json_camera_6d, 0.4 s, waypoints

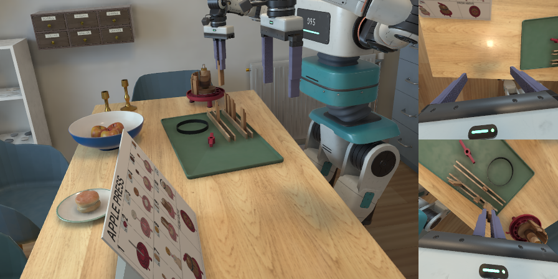R 48 -307 1693, 7 92 39, -71 -23 67, 12. L 176 -136 1000, 6 91 40, -30 -36 88, 128. Base. Camera 640, -6 -92 -40
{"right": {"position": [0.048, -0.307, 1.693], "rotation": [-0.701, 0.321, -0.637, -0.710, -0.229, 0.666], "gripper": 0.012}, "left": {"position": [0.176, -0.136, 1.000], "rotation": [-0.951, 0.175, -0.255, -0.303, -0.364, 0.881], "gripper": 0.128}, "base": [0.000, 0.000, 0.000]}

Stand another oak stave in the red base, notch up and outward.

{"right": {"position": [0.000, -0.348, 1.793], "rotation": [-0.966, 0.151, -0.208, -0.250, -0.368, 0.896], "gripper": 0.000}, "left": {"position": [0.176, -0.136, 1.000], "rotation": [-0.951, 0.175, -0.255, -0.303, -0.363, 0.881], "gripper": 0.128}, "base": [0.000, 0.000, 0.000]}
